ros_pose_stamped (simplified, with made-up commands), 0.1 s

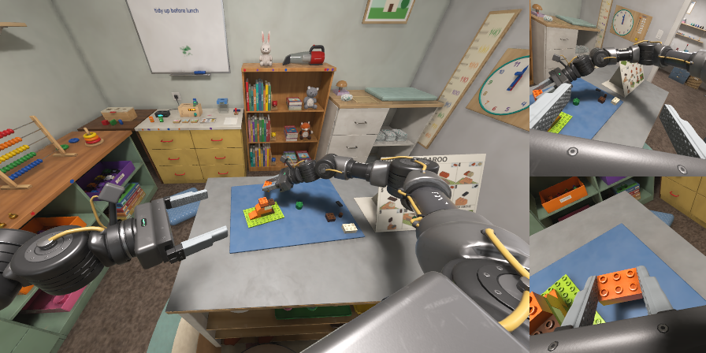R 673 -277 870, 53 64 -56, 77 -64 0, 46. L 379 -21 1133, 14 -98 -13, -99 -15 7, 110. Base. Camera 129 -34 1412, 71 -30 -64, -39 -92 0
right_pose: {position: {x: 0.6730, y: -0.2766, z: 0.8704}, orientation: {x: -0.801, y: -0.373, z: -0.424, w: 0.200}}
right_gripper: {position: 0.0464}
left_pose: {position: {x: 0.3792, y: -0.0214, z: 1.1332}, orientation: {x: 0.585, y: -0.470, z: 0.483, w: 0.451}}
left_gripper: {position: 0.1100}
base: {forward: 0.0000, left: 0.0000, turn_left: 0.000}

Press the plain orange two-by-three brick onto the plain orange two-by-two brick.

right_pose: {position: {x: 0.6570, y: -0.2670, z: 0.8904}, orientation: {x: -0.830, y: -0.302, z: -0.440, w: 0.163}}
right_gripper: {position: 0.0354}
left_pose: {position: {x: 0.3791, y: -0.0212, z: 1.1330}, orientation: {x: 0.585, y: -0.470, z: 0.483, w: 0.451}}
base: {forward: -0.0001, left: 0.0000, turn_left: 0.000}
